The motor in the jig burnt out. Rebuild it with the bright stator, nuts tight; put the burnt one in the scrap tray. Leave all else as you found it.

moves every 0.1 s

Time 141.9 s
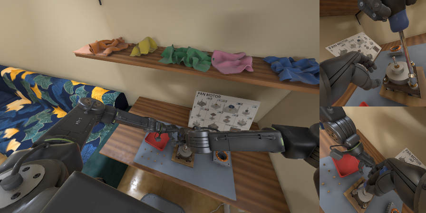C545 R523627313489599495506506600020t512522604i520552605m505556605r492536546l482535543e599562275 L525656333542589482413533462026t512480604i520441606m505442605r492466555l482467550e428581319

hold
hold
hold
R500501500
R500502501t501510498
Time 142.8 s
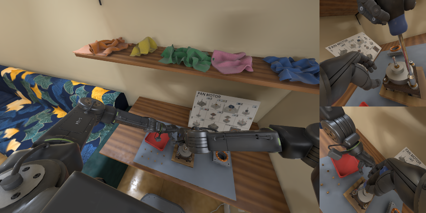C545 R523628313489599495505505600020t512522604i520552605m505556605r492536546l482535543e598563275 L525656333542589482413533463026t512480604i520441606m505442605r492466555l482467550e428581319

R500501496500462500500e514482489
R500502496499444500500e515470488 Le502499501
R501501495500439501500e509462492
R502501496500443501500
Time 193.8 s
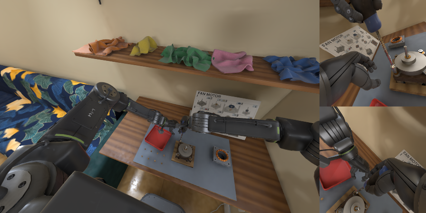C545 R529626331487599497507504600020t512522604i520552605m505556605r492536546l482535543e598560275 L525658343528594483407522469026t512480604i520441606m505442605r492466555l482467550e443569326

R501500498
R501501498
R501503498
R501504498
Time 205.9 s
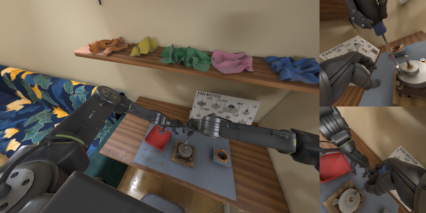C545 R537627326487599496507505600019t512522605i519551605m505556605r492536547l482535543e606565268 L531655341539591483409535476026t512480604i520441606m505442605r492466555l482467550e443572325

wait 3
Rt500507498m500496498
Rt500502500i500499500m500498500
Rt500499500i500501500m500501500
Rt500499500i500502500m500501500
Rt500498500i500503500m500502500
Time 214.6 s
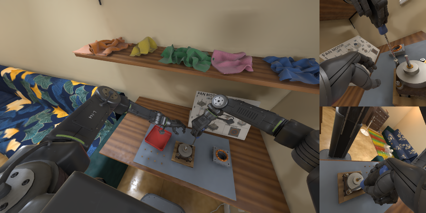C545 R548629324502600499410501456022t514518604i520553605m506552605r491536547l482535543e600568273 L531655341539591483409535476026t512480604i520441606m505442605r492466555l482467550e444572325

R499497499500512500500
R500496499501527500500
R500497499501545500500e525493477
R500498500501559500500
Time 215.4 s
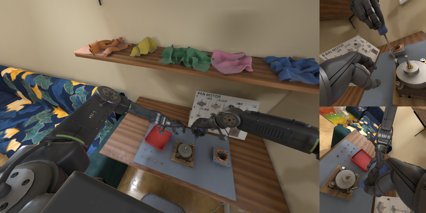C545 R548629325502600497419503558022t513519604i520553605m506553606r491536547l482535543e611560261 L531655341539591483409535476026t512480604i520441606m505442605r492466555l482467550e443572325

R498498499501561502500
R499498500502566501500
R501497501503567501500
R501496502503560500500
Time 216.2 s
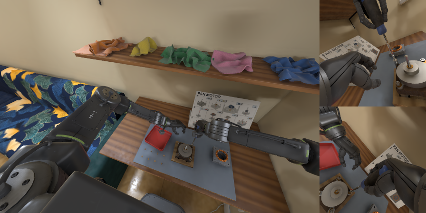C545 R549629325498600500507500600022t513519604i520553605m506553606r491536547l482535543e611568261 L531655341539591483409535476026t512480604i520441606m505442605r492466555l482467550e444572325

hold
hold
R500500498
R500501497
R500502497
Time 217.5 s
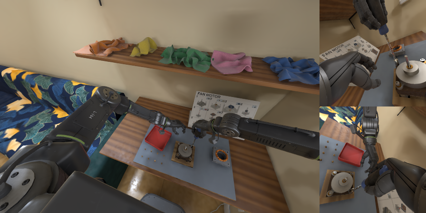C545 R548630324501600497434503575021t512520604i520554605m506553606r491536547l482535543e613560259 L531655342539591483409535476026t512480604i520441606m505442605r492466555l482467550e444573326

R501501501500443501500
R499501499500440502500
R498501498500434502500
R498501497500428502500
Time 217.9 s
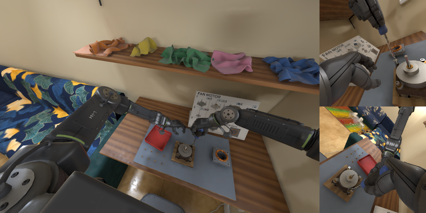C545 R548630325503600499402503518021t513519604i520554605m506553605r491536547l482535543e610563263 L531655341539591483409535476026t512480604i520441606m505442605r492466555l482467550e444573326

R498501497499430502500e465517536
R498501497499438502500e465507534
R498499497499458502500
R499497498500481501500
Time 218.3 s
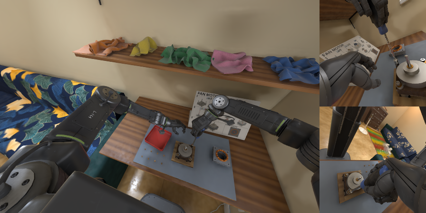C545 R548629324502600499410501457022t513518604i520553605m506552605r491536547l482535543e601566273 L531655341539591483409535476026t512480604i520441606m505442605r492466555l482467550e444572325

R499496498500502500500
R500495499500517500500
R500496499500534500500e520494481
R500497500500552500500e528490472
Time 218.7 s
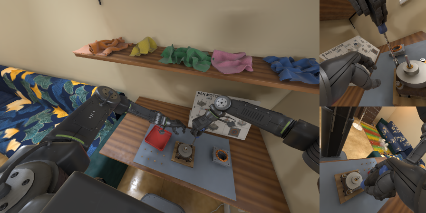C545 R548628324502600499403502477022t513519604i520553605m506552605r491536547l482535543e602565271 L531655341539591483409535476026t512480604i520441606m505442605r492466555l482467550e443572325

R500499500500564500500
R500498500501568501500e525477473
R500498500501566501500
R500497499501562502500e511472487
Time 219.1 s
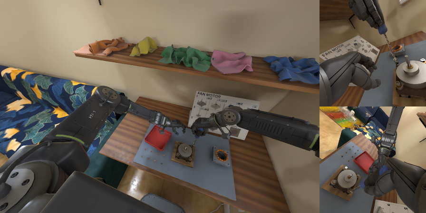C545 R548629325503600497413504549022t513519604i520553605m506552605r491536547l482535543e611558262 L531655341539591483409535476026t512480604i520441606m505442605r492466555l482467550e443572325

R498498499501557502500e509497487 Le502502500
R498498499501558502500e508520487
R499498501502565501500
R501497502503566500500
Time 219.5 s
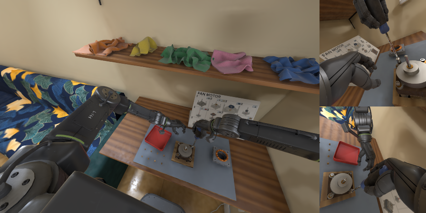C545 R548629324500600495462504592022t513519604i520553605m506552605r491536547l482535543e613560258 L531655341539591483409535477026t512480604i520441606m505442605r492466555l482467550e443572325

R501496503504558500500
R501496502504542500500e489511513
R500498501502524500500
hold
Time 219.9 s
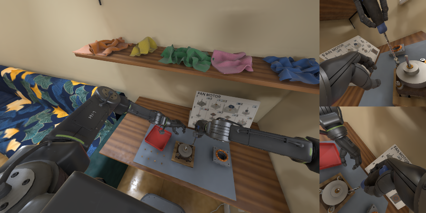C545 R549628325498600499506501600022t513519604i520553605m506552605r491536547l482535543e611566261 L531655341539591483409535476026t512480604i520441606m505442605r492466555l482467550e443573325

hold
hold
hold
R500500499
R500501499501500500500
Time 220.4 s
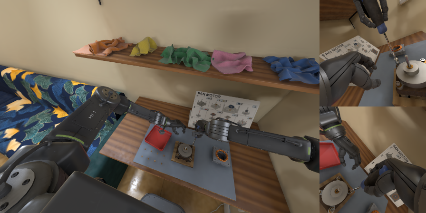C545 R549628325498600499508501600022t513519604i520553605m506552605r491536547l482535543e610566262 L531655341539591483409535476026t512480604i520441606m505442605r492466555l482467550e443573325

R499503499
R499504499501499500500
R499503499500492500500
R499502499500482500500
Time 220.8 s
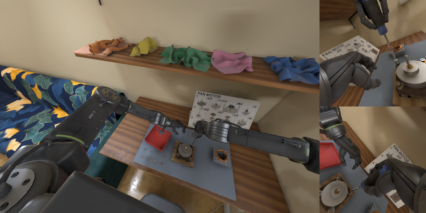C545 R549629325498600500506500600021t513519604i520553605m506552605r491536547l482535543e610566262 L531655341539591483409535476026t512480604i520441606m505442605r492466555l482467550e443573325

R499502498499462500500
R498502497499444500500e509473492
R499502497500437500500e503460502
R500501499501441501500
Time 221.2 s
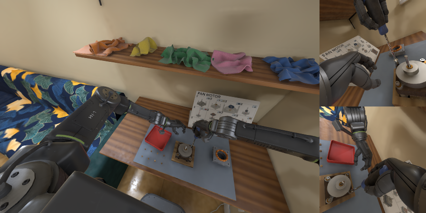C545 R548629325500600497455502589021t512520604i520553605m506553606r491536547l482535543e613559260 L531655342539591483409535476026t512480604i520441606m505442605r492466555l482467550e443573326

R501501501501446501500e495489508
R501501501501445501500e495519506
R499501499500440501500
R499501497500433502500
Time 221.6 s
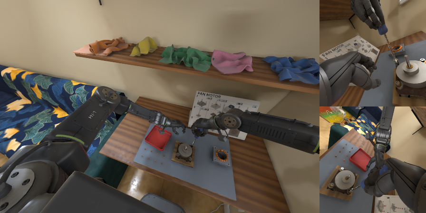C545 R549629325502600498412503547021t514519604i520553605m506553605r491536547l482535543e612559262 L531655342539591483409535476026t512480604i520441606m505442605r492466555l482467550e444573325

R498501496499427503500e472529529
R498501497499429503500e465516536
R498501497499438502500
R498499498500456501500
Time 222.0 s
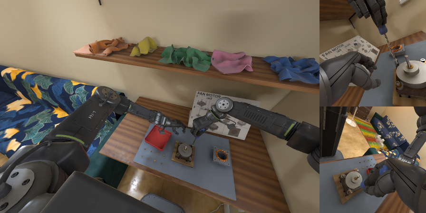C545 R548629324502600499404501472021t513519604i520553605m506552605r491536547l482535543e603565271 L531655341539591483409535476026t512480604i520441606m505442605r492466555l482467550e443572325

R498497498500479501500t500514496i499497499m499494498
R499496498500500501500
R499495498500516500500
R500496499500532500500
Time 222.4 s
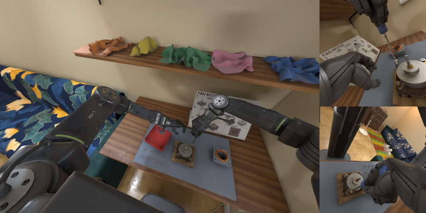C545 R548628324501600499408501461022t513519604i520553605m505553606r491536547l482535543e601566272 L531655341539591483409535476026t512480604i520441606m505442605r492466555l482467550e443572325

R500497500500550500500
R500498501500562500500
R500498501501568501500e528482469
R500498500501567501500
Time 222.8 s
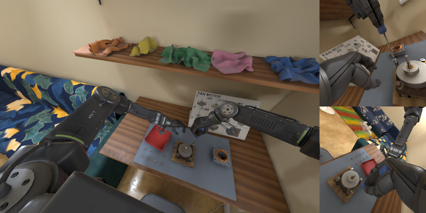C545 R548628324502600498402503521022t513519604i520553605m505553606r491536547l482535543e609563263 L531655341539591483409535476026t512480604i520441606m505442605r492466555l482467550e443572325

R500498499501563502500
R498498499501558502500e509492487 Le503499500
R498498499501558502500e507518487
R499498500502563501500
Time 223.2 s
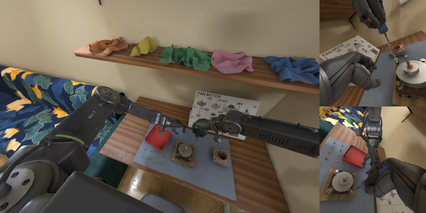C545 R548628324500600496437503578022t513519604i520553605m505553606r491536547l482535543e614559258 L531655341539591483409535476026t512480604i520441606m505442605r492466555l482467550e443572325

R501497502503565500500
R502496503504559500500e490523510
R501496502503544500500e489510514
R500497501502526500500
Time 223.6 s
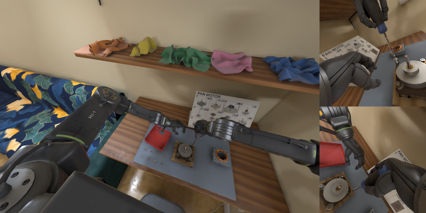C545 R549628325498600499497501600022t513519604i520553605m505553606r491536547l482535543e612567260 L531655341539591483409535476026t512480604i520441606m505442605r492466555l482467550e443573325

hold
R500499499
hold
hold
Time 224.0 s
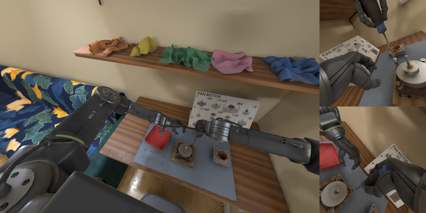C545 R549628325498600500507500600022t513519604i520553605m505553606r491536547l482535543e611567261 L531655341539591483409535476026t512480604i520441606m505442605r492466555l482467550e443572325

R500501498
R499503498
R499505499
R499505499500499501500
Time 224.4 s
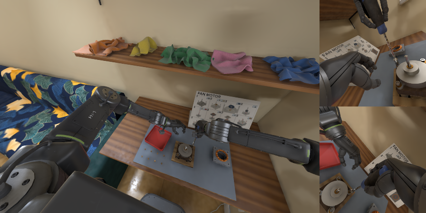C545 R549629325498600500507500600022t513519604i520553605m505553606r491536547l482535543e611568261 L531655341539591483409535476026t512480604i520441606m505442605r492466555l482467550e443572325

R499503499500493501500
R500502498499482500500
R499502498499462500500
R499503497499443500500e509475492
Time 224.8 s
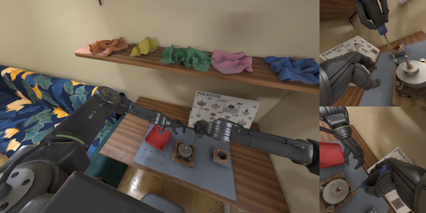C545 R548629325498600498490501599021t512519604i520554605m505553606r491536547l482535543e612567260 L531655341539591483409535476026t512480604i520441606m505442605r492466555l482467550e444573325

R499502497500436501500e504465500
R500502498500439501500t501512498i499495499m500492497
R501502501501443501500
R500501501501441501500e492520509
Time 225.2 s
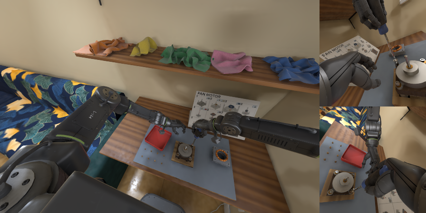C545 R548629324501600497429503570021t512520604i519554605m505553606r491536547l482535543e613557260 L531655342539591483409535476026t512480604i520441606m505442605r492466555l482467550e444573326

R499501500500436502500
R499502497499429502500
R499502496499425502500
R499501496499430502500
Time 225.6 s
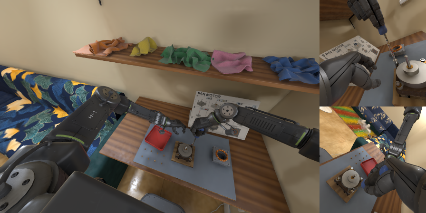C545 R548629324503600498400503504021t513519604i519554605m505553606r491536547l482535543e607567266 L531655342539591483409535476026t512480604i520441606m505442605r492466555l482467550e443572326

R498501497499441502500e465508533
R499499498
R499497498500485501500
R500496498500506500500
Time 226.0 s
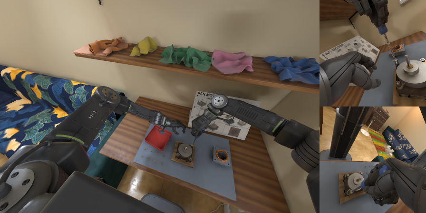C545 R548629324502600498410501456021t513519604i519553605m505552606r491536547l482535543e600568273 L531655341539591483409535476026t512480604i520441606m505442605r492466555l482467550e444572325

R500496498500520500500
R500496499500538500500e522496479
R500498500500555500500e528492472
R500498501501566500500
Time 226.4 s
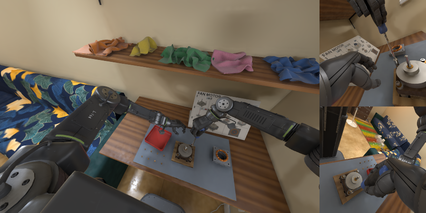C545 R548628324503600497401502489021t513519604i519553605m505552606r491536547l482535543e605567268 L531655341539591483409535476026t512480604i520441606m505442605r492466555l482467550e443572325

R500498501501572501500
R500498500502570502500
R499497500502565502500
R498497499501562502500t500514497i500496499
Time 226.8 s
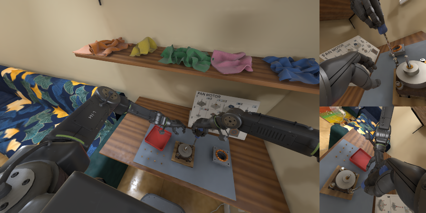C545 R549629325502600497422503562021t513519604i519553605m505552606r491536547l482535543e613560259 L531655341539591483409535476026t512480604i520441606m505442605r492466555l482467550e443573325

R498498500501564502500
R499498501502567501500
R500497502504561500500
R501496502504550500500
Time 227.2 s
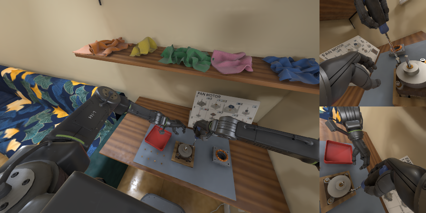C545 R548629324498600496480503598021t512519604i520553605m505552606r491536547l482535543e613565259 L531655341539591483409535476026t512480604i520441606m505442605r492466555l482467550e443573325

R501497502503531500500
hold
hold
hold
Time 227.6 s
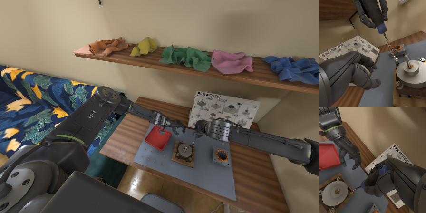C545 R549628325497600499507501600021t512519604i520553605m505552606r491536547l482535543e611568260 L531655341539591483409535476026t512480604i520441606m505442605r492466555l482467550e443573325

hold
hold
R499500498
R498501499
R499503499
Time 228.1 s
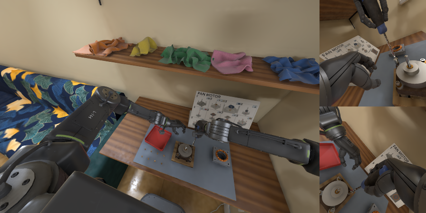C545 R548628325497600499507501600021t512519604i520553605m505552606r491536547l482535543e611568261 L531655341539591483409535476026t512480604i520441606m505442605r492466555l482467550e443573325

R499503499500499500500
R499502499500493500500
R499501498500482500500
R499502498500462500500e509484491
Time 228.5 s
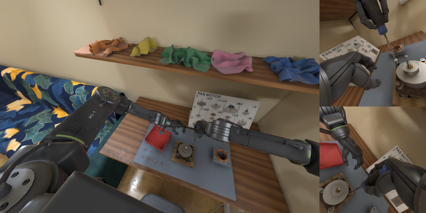C545 R548629325498600499496501600021t512519604i520553605m505552606r491536547l482535543e611568260 L531655341539591483409535476026t512480604i520441606m505442605r492466555l482467550e444573325

R498502497499444500500
R499502497499437501500e504463501
R500501498500439501500
R501501501501443502500
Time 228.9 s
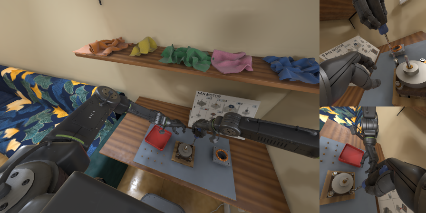C545 R548628324500600497435503576021t511520604i520553605m505553606r491536547l482535543e613558260 L531654342539591483409535476026t512480604i520441606m505442605r492466555l482467550e443572326

R500501501501441502500e493521507
R499501499500436502500
R499501497499429502500
R499501496499425502500
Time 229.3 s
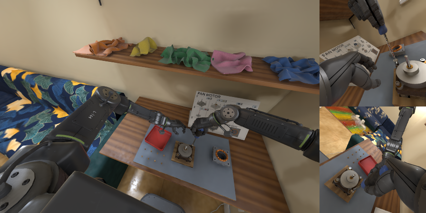C545 R548629325503600497401503514021t513520604i520553605m505553606r491536547l482535543e610565263 L531655341539591483409535476026t512480604i520441606m505442605r492466555l482467550e443573326

R498501496499430503500
R497500497499441502500e465508533
R498499497500463502500
R498496498500485501500
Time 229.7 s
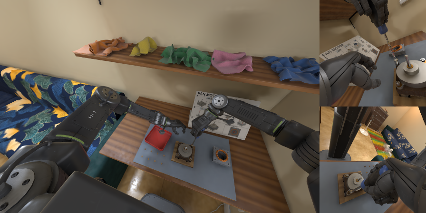C545 R548629324502600498410501456021t513519605i520553605m505552606r491536547l482535543e600568273 L531655341539591483409535476026t512480604i520441606m505442605r492466555l482467550e444572325

R499495498500506500500
R499495498500520500500
R500497499500538500500e522496479
R500498500500555500500
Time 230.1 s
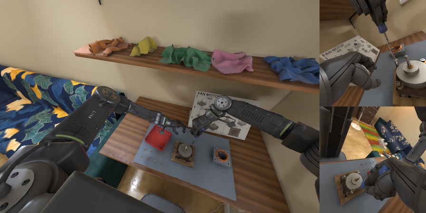C545 R548628324502600498402502480021t512519605i520553605m505553606r491536547l482535543e603568270 L531655341539591483409535476026t512480604i520441606m505442605r492466555l482467550e443572325

R501499501500567500500
R500498501501572501500t502513497e528479469
R500498500501570502500
R498497499501566502500e515491480
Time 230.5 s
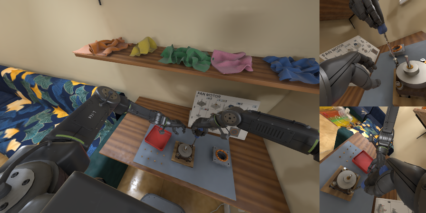C545 R548628325501600496416503555021t513519605i520553605m505553606r491536547l482535543e612562261 L531655341539591483409535476026t512480604i520441606m505442605r492466555l482467550e443572325

R498497499501564502500e509512484
R499498500502567501500
R501497502503569501500
R501496503504562501500
